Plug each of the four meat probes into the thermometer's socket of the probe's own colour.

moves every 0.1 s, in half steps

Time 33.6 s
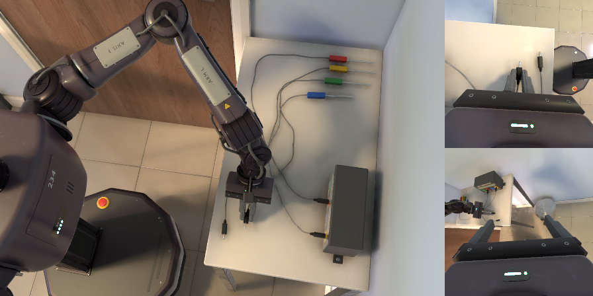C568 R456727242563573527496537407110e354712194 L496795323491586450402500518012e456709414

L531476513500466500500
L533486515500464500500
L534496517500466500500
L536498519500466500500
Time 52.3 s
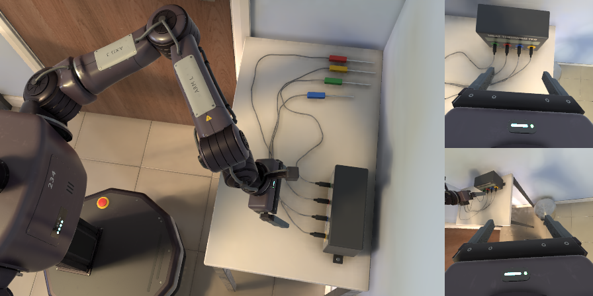C568 R456727242563573527496537407110e354711194 L521766325549586490481500402108e461703401

hold
L498498502
hold
hold
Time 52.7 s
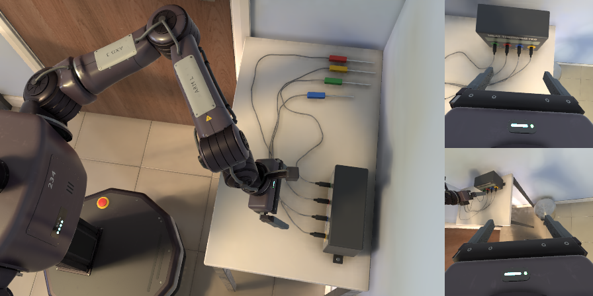C568 R456727242563573527496537407110e354712194 L521766325549586491481500402110e461703401

hold
hold
hold
hold
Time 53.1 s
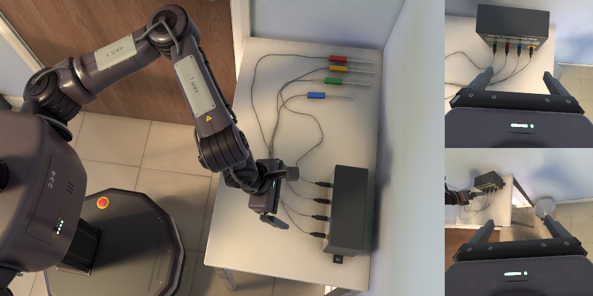C568 R456727242563573527496537407110e354712194 L521766325549586491481500402110e461703400

done
